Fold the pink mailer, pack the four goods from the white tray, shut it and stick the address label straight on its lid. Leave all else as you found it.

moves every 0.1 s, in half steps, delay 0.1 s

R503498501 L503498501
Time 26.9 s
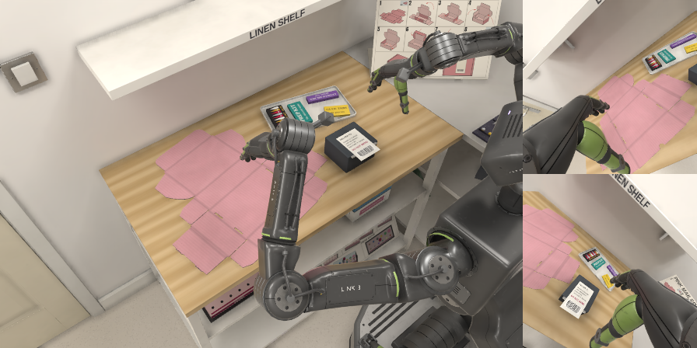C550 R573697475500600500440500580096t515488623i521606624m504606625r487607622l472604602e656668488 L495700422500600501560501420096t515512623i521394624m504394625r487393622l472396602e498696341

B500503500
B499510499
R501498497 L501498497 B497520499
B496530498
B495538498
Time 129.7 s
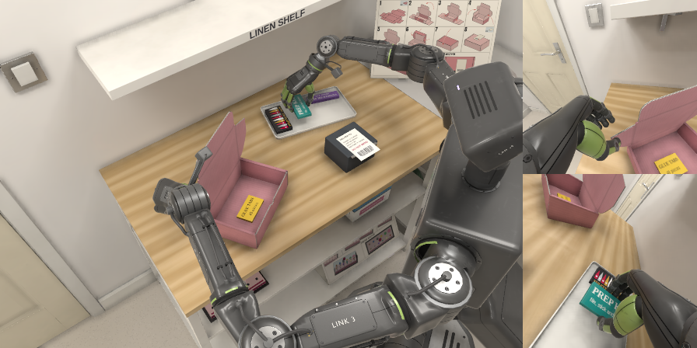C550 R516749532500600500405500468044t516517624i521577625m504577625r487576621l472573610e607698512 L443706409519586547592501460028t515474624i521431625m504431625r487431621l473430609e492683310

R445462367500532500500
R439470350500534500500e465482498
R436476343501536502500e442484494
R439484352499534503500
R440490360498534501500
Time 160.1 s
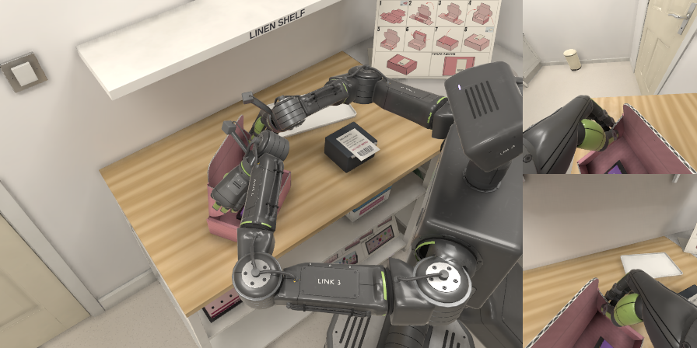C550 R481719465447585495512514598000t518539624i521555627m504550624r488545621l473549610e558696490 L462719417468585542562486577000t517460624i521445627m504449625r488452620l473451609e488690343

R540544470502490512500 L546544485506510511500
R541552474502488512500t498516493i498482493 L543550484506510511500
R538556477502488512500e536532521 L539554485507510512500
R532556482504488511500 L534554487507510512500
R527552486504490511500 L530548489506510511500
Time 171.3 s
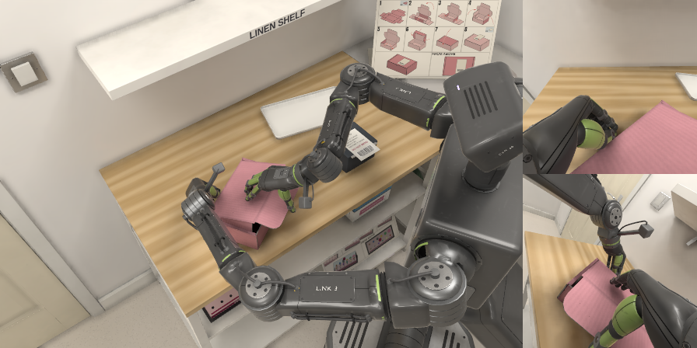C550 R490738425480598506406479527096t516479620i521604625m504606625r487607622l473601604e554692486 L452751445542581541574495433000t514457624i521448626m504450625r488449622l472447609e491707345

R475494514507500523500t499511504i500498501m500496500r500496500l499500500 Lt501500500
R474496516505500519500t499516506i500497501m500499500r500494500l499498501 Lt501501500
R474498516505500518500t499518506i500496501 Li500504499
R476500516504500511500 Lm500501499
R476500516503500507500l500502499 Lt501499499
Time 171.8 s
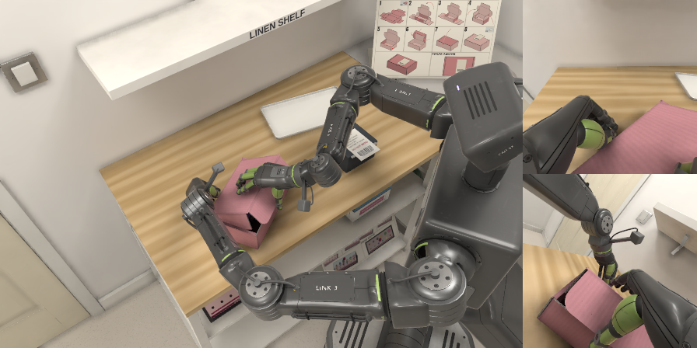C550 R484737428464593511411462525096t515487623i521599626m504604625r487600622l472597606e555694487 L452751445543581540574494433000t514457624i522448626m504450625r488449622l472447609e491707345

R473500514501500502500t500511503i500498500m500496500r500497500l499500500 Lt501499499
R475502514499500496500t500511503i500499500l500499500
R484500508t500512503i500499500m500496500r500497500
Rt500511502m500498500
Rt500510502i500502499m500498500l499503499
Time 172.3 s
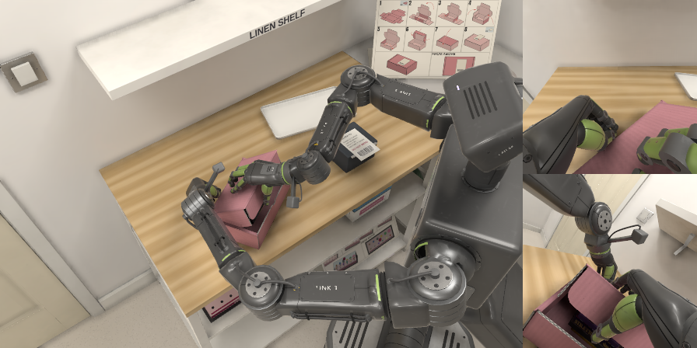C550 R478738431465593511411463526084t515497626i520591628m504600625r487597622l473593608e555695487 L452751445543581540574495433000t514457623i522448626m504450625r488449622l472447609e491707345

Rt500509501i500501499
Rt501508501i500499499m500498500
Rt501509501i500499499
Rt501509501i500497499m500498500r500499500 Li499503499
Rt501510501i500497499m500498500l500499500
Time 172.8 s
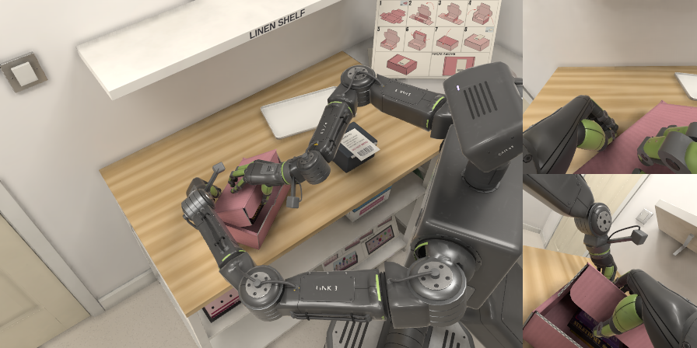C550 R478738431464593511411462526076t515503627i520590628m504598625r487597622l472597606e555695487 L453751445543581540574495433000t514458623i522449626m504450625r488449622l472447609e491707345

Rt500510501i500496499m500498500
Rt500510500i500495499m500498500r500499500
Ri500493499m500498500
Rt501508499i500491499m500497500r500498500l500499501
Ri500490499m500497500r500497500l500498501
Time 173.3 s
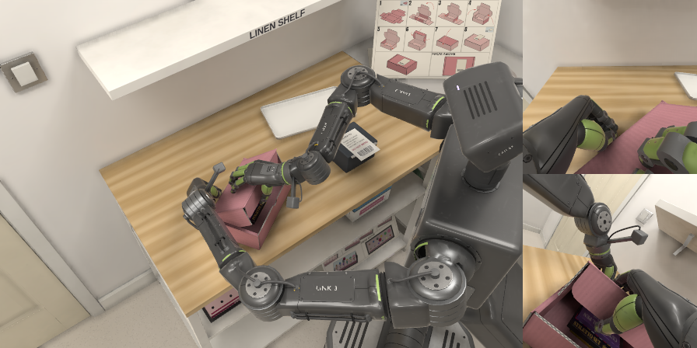C550 R478738431464593511411462526068t515509627i520590627m504595625r487595622l472596606e555695487 L453752445543581540574494433000t514459623i521449626m504450625r488449622l472447609e491707345

Rt501504499i500495499r500496500l500497502
Rt500501499m500498500r500495500l500495502
Rt500499499i500497500m500498500r500494500l500495502
R498502501496500491500t500498499i500498500m500498500r500495500l500495501e497490499
R491510504492500473500t500498500r500496500l500497500e490480491
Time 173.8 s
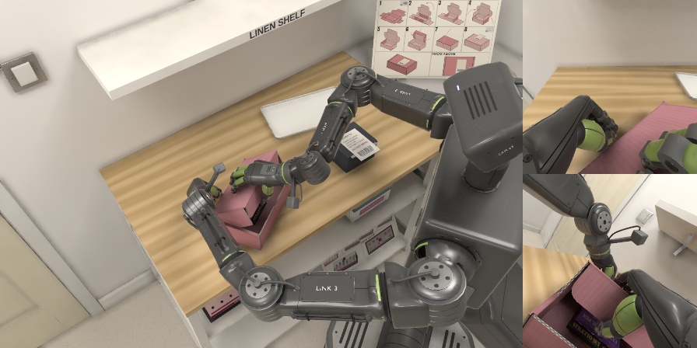C550 R478738431465593511411463526067t515508625i521589626m504591625r487588622l472590609e555695487 L453752445543581540574495433000t514459623i521449626m504450625r488449622l472447609e491707345

R491514504490498468500t500499500l500498500
R497512499493498475500t500500499i500497500m500501500
R507514497495500481500t500502500i500498500
R511516496495500482500i500498500m500499500r500501500
R511516494495500482500t500501501i500501501m500501501r500503500l500503500
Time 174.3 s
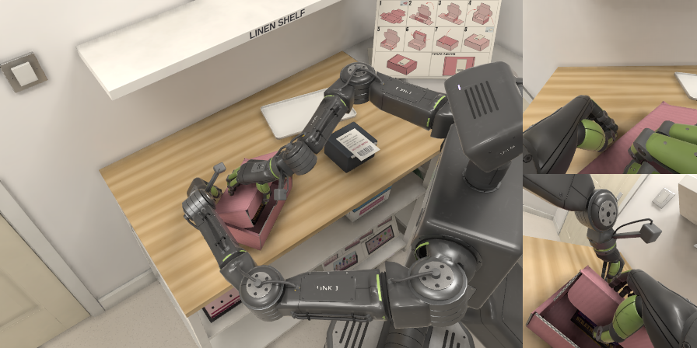C550 R477739431483598505405483527078t515501624i520593625m504593625r487587621l472587609e553691485 L453751445543581540574495433000t514459623i521449626m504450625r488449622l472447609e491707345

R511514494495500482500t500499501i500503501m500503501r500505500l500505499
R512516493495498481500t500502501i501500501m501499501r500502500l501500500
R511518494495498481500t499502500i501500500m501500500r500502500l500502499
R511520494495500481500t499493499i501506500m501509500r500513500l500513494
R512522493494500479500t499491498i502506500m501509500r501515500
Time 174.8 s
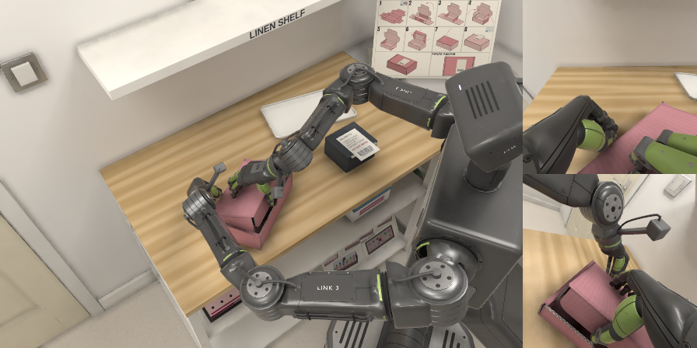C550 R480740430494600502404494527090t516495624i519599625m503600624r487592621l473590609e553691484 L453751445543581540574495433000t514459623i521449626m504450625r488449622l472447609e491707345

R509522495494498479500t499492498i502505500m502508501r501511500
R503518497494498479500i502503499m502503501r500506500l499504498
R502512499494500483500t501500500r500502500
R504512499494500485500t500502501i500502499
R504510499496498489500m501500501
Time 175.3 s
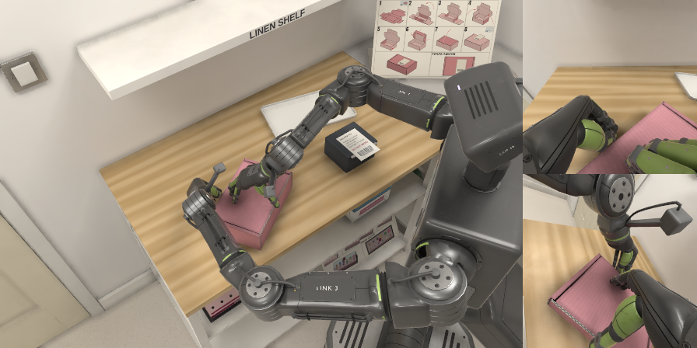C550 R481743429508600498404508527096t515486622i522605624m504609625r488607622l472604602e551691483 L453751445543581540574495433000t514459623i521449626m504450625r488449622l472447609e491707345

R504512499i500501500m501498501
hold
R504514499500500494500m502497501
Rm502497501
Rm502497502
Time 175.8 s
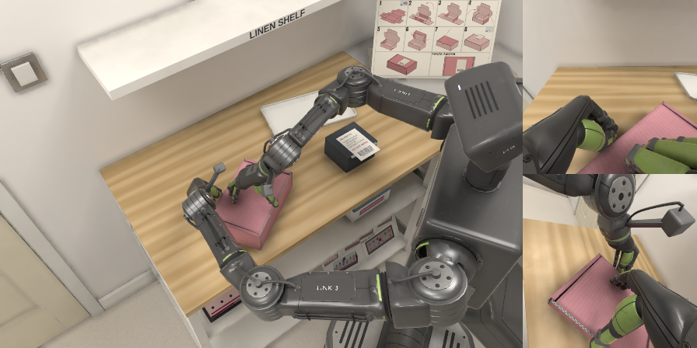C550 R481743429510600498404510527096t515488623i521606624m504609625r488607622l472604602e551691482 L453751445543581540574495433000t514459623i521449626m504450625r488449622l472447609e491707345

R506488498t500512501i500485501m501485501r500488500l501491504 L490474491
R506444498e498466501 L469428475
R504418505t500515501i500487500r500489500l501493504 L460404457
R509428514501500502500t500512500i500489500m499489500r500489500l500493503 L470416445499502503500
R520452529500500506500t500513500i500488500m499488500r500488500l500483503 L489438431495504508500
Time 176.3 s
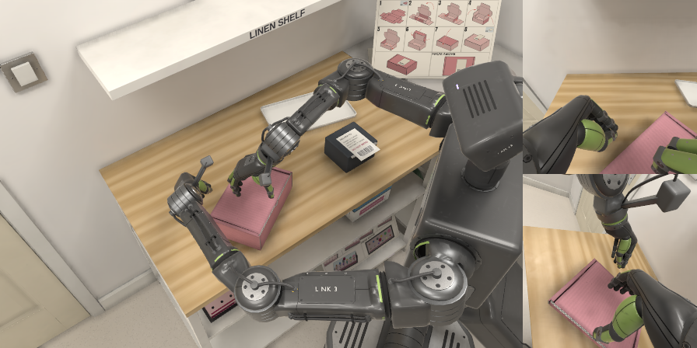C550 R482732429512599497404512527075t515502624i521590625m505594626r488594622l473596606e551685482 L447738439542581540574495433000t514459623i521449626m504450625r488449622l472447609e489701342

R526460546502500510500t500512500i500488500m500488500r500489500l500482502 L507444422491508516500
R533466564504500516500t500511500i500488500m500488500r500488500l500486500 L525452409488514526500
R541468581506500521500t500510500i500490500m500488500r500488500l500495500e572490567 L544458397483518534500e508462392
R551472596507500523500t500509500i500495500m500489500r500489500l500495500e594492573 L564466388479522540500e523458380
R558476608508500527500t500502500i500497500m500494500r500495500 L582476379477524545500
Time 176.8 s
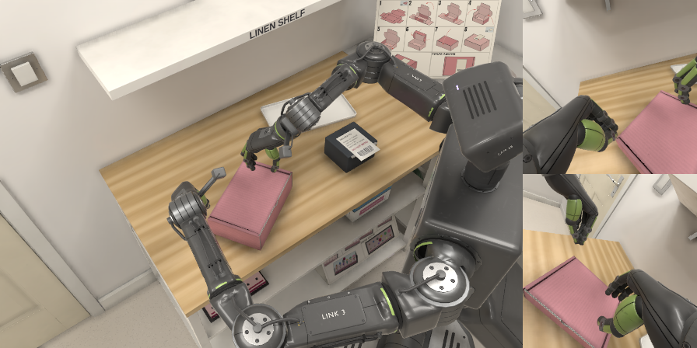C550 R489722446497600501404497527039t515519624i521571625m504575626r488575622l473576609e563682495 L452726414526593527567503425000t514459623i521449626m504450625r488449622l472447609e489692319

R564482623510500531500t500503500m500496500r500497500 L574484397479520540500
R572486639511500534500t500501500i500498500m500499500 L540494446488512519500
R578492654512500536500t501508499i500495499m500497499l500499500 L511498489
R582496664512500538500t501502500i500498500m500499500e706522518 L501500504497502499500
R574498645511500534500t500501500i500501500e682510495
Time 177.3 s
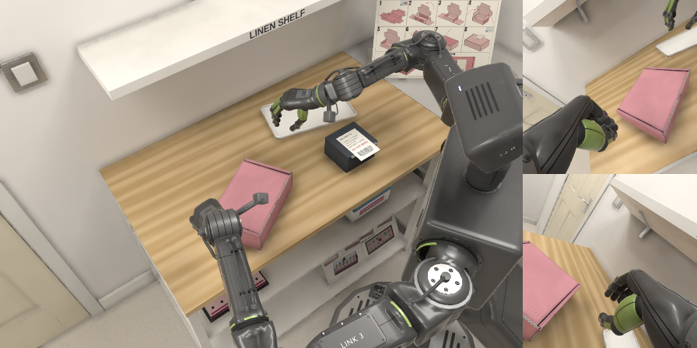C550 R506718482467594510410465525028t515525624i521567625m504569625r488570622l473572609e604687513 L463724397508599514557507418000t514459623i521449626m504450625r488449622l472447609e496687298

R548498580505500519500m500501500
R516498524
hold
hold
hold
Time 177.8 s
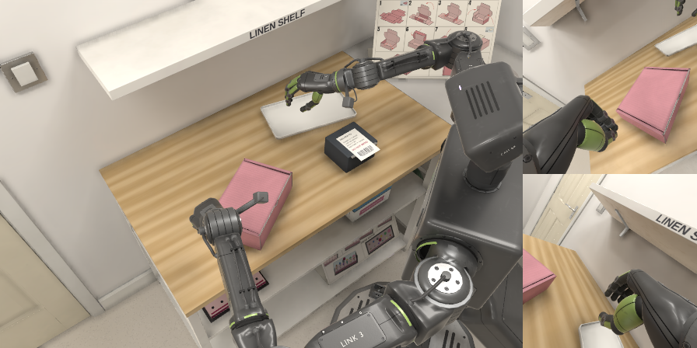C550 R513718498455589513415453524030t515525624i521569625m504569625r488570622l473572609e628688512 L463724397508599513556507418000t514459623i521449626m504450625r488449622l472447609e496687299

hold
R503496497
hold
hold
hold
hold
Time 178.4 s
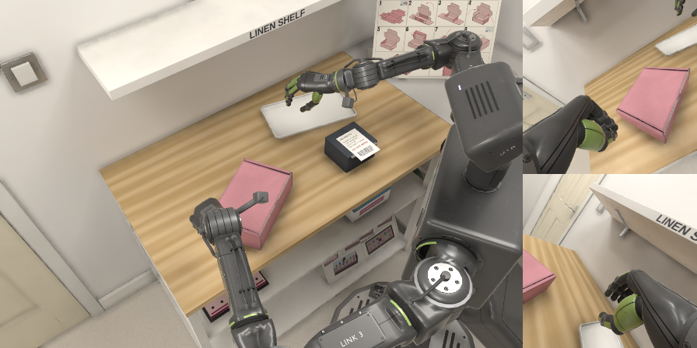C550 R513718497455589513415454524030t515525624i521569625m504569625r488570622l473572609e628688512 L463724397508599513556507418000t514459623i521449626m504450625r488449622l472447609e496687299

hold
B499503496
B497510486
B495519474
B493528461
B492536451
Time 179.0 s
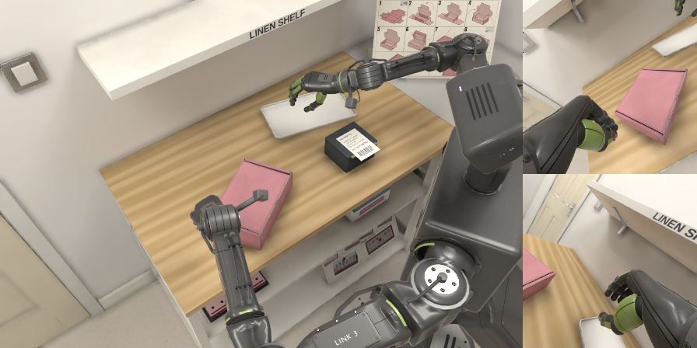C550 R517719498456589514416454527030t515525624i521569625m504569625r488570622l473572609e633688507 L463724399508599512553506415000t514459623i521449626m504450625r488449622l472447609e492687299

B490543441
B489548434
B489552427
B489555423
R499498498 B488556422
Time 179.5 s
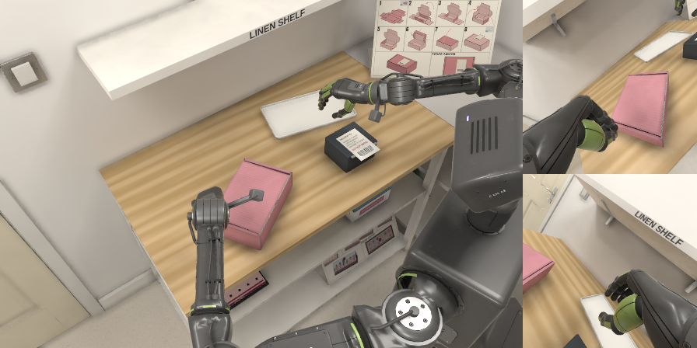C550 R539718489460588524424453545030t515525624i521569625m504569625r488570622l473572609e653688473 L464724405511599511533507406000t514459623i521449626m504450625r488449622l472447609e470687302

B488555424
B488553427
B489549431
B490544438
B491538447
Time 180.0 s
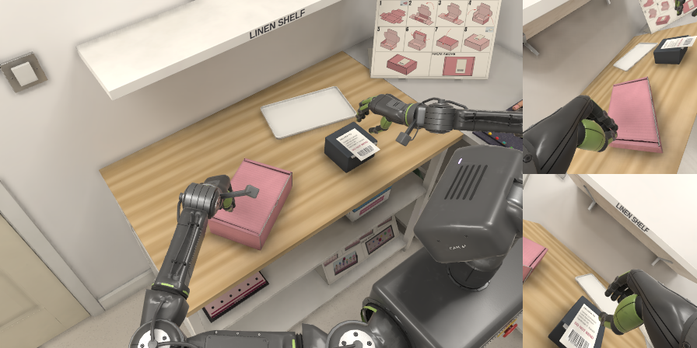C550 R562718473468588534439453565030t515525624i521569625m504569625r488570622l473572609e668688426 L468724413513599507505507400000t514459623i521449626m504450625r488449622l472447609e445687312

B493531458
B495522469
B497513481
hold
L505498502
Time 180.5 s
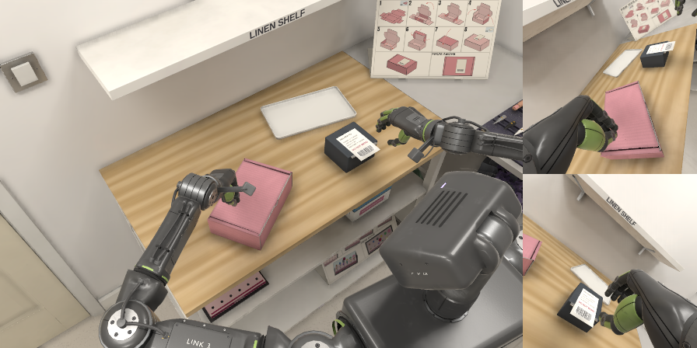C550 R572718463474588538449453573030t515525624i521569625m504569625r488570622l473572609e671688401 L470724417515599505491507401000t514459623i521449626m504450625r488449622l472447609e433687321

hold
hold
hold
hold
hold
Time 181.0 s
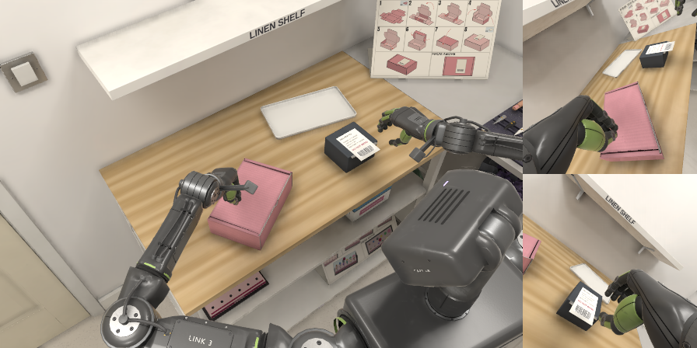C550 R573718463474589538449454573030t515525624i521569625m504569625r488570622l473572609e671688401 L470724418514599505491507401000t514459623i521449626m504450625r488449622l472447609e433687321

hold
R501522497512502508500
R500546494523502515500
R500558489526500518500
R499558492528500517500e503540490
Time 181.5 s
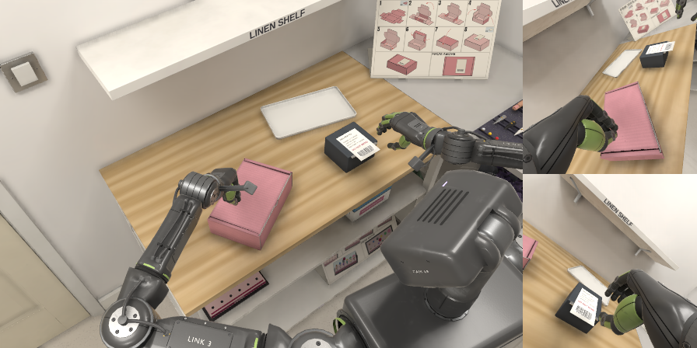C550 R573723463469584546453445569030t515525624i521569625m504569625r488570622l473572609e672690400 L470724418514599505491507401000t514459623i521449626m504450625r488449622l472447609e433687321

R498558494529500519500e498550494
R497558497529500519500e491554499 Lt501496500
R496556500529500519500e487558501
R489552506525498516500e478556509
R483548517519498512500e470552516 Lt501498499
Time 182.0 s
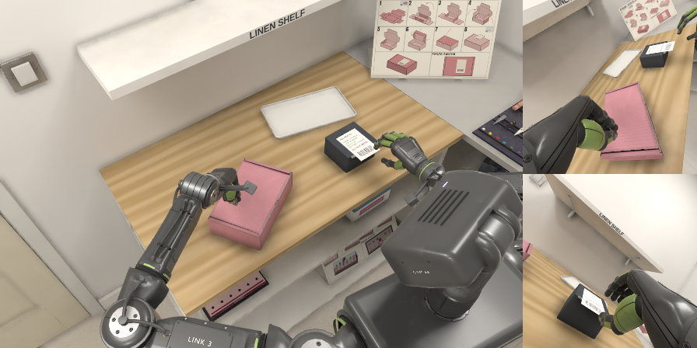C550 R572738464457563564465422553030t515525624i521569625m504569625r488570622l473572609e671703398 L470724418514599505491507401000t514458624i521449626m504450625r488449622l472447609e433687321

R477534530511500507500e468544518 Li500502499
R476520537
R477508535 Lt501497499i500503499
R479502529t500503500i500497500m500497500r500496500l500496500
R487500518t500505500i500495500m500495500r500495500l500495500
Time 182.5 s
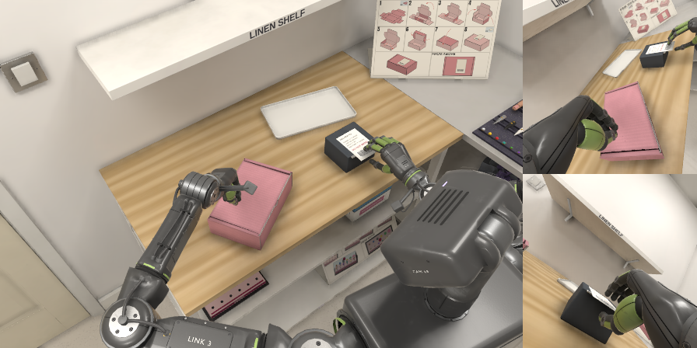C550 R566746472453554569470416545030t515525624i521569625m504569625r488570622l473572609e663714403 L470724418514599505491507401000t514458624i521449626m504450625r488449622l472447609e433687321

R496498506r500494500l500495500
Rt500504500i500495500m500495500r500494500l500495500
Rt500504500i500495500m500495500r500494500l500495500 Lt501497499
Rt500504500i500495500m500495500r500494500l500495500
Rt500504500i500495500m500495500r500494500l500495500
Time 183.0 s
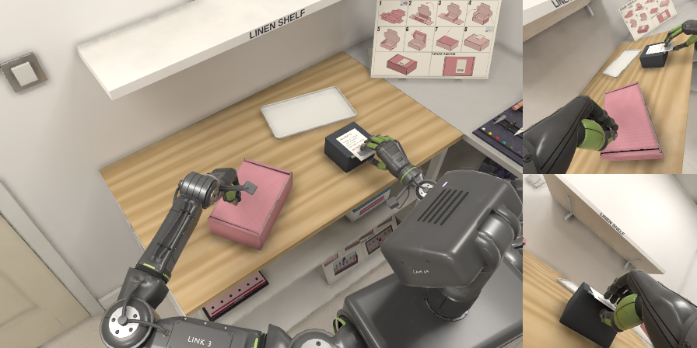C550 R564746474453554569470416545017t515531624i521563625m504562625r488562622l473564609e661715404 L470724418514599505491507401000t514458624i522449626m504450625r488449622l472447609e433687321

Rt500504500i500495500m500495500r500494500l500495500
Rt500504500i500495500m500495500r500494500l500495500
Rt500504500i500494500m500495500r500495500l500495500
Rt500505500i500499500m500500499l500495500
Rt500502499i499498499m500498499r500498499l500495500
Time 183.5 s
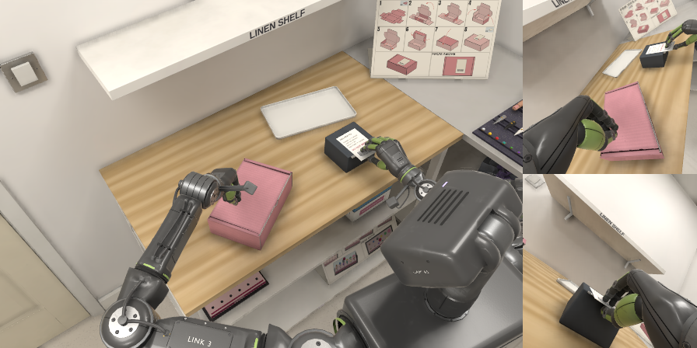C550 R564746474453554570470416545006t515536625i521556626m504556626r488553622l473557609e661715404 L470724418514599505491507401000t514458624i522449626m504450625r488449622l472447609e433687321

Rt501508497i499495497m500497498r500497499
Rt501513494i499490496m500495498r500496498
Rt501515494i499490496m500494498
Rr501495498
Rt501511497
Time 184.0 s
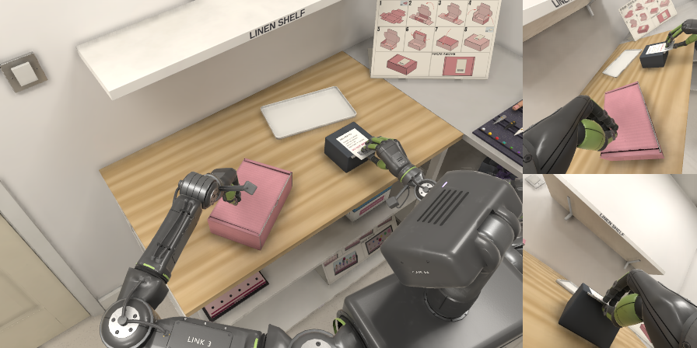C550 R564745474453554570470416545000t515541623i521555625m504555625r487552622l473552609e661715404 L470724418514599505491507401000t514458624i522449626m504450625r488449622l472447609e433687321

Ri500491497
hold
Rt501511496i500490497m501494498l500499500
hold
hold
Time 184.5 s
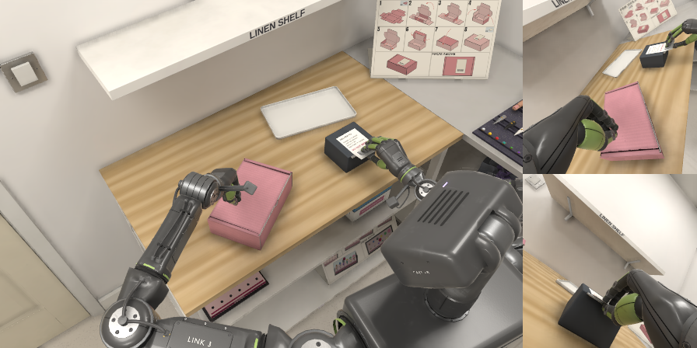C550 R564745474453554570470416544000t515541623i521554625m504555625r487552622l473551609e661715404 L470724418514599505491507401000t514458624i522449626m504450625r488449622l472447609e433687321

R500492500
R499480503
R496466506t501513495i499490496m500494497r501495498l500499500
R496456506
R498446501
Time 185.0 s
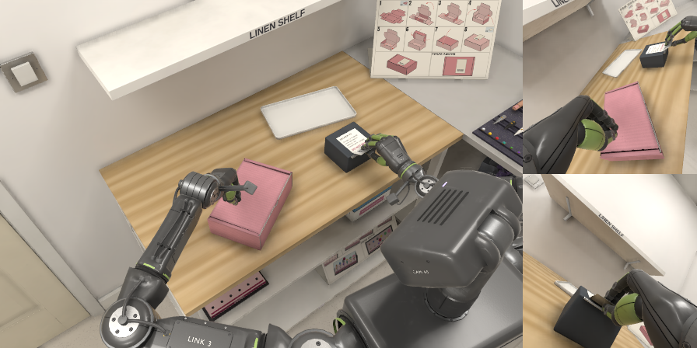C550 R563742475453554569469416545000t515542623i521552625m504552625r488550621l473551609e662713404 L470724418514599505491507401000t514458624i522449626m504450625r488449622l472447609e433687321

R504436494r500501500
R514432480
R513438467
R469458463500492500500e497486508
R417480463500482500500e462510534
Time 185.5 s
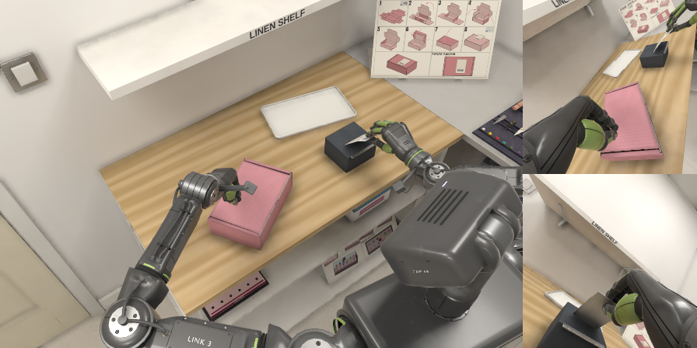C550 R565726472453555569469416545000t515542623i520552625m504552625r488549620l473550609e666706403 L470724418514599505491507401000t514458624i522449626m504450625r488449622l472447609e433687321

R390492465500478500500
R386494464500478500500
R390492463501478502500
R391490460501478502500e426520541
R391492462500478500500e421516539
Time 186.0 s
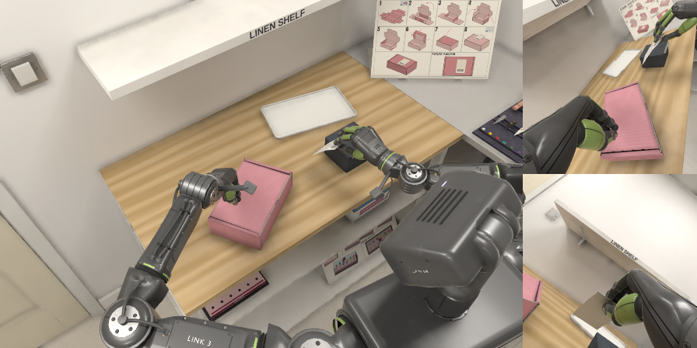C550 R538724462441555560462416539000t515542623i520552625m504552625r488549621l473550609e652712413 L470724418514599505491506401000t514458624i522449626m504450625r488449622l472447609e433687321

R390492463500478500500t500511496e417514536
R390492463500478500500e413512531
R390492463500478500500e412508527 L498500501
R392492464501480502500e410506521 L480506516497494503500
R392492464501480502500e408504516 L463516531492488507500
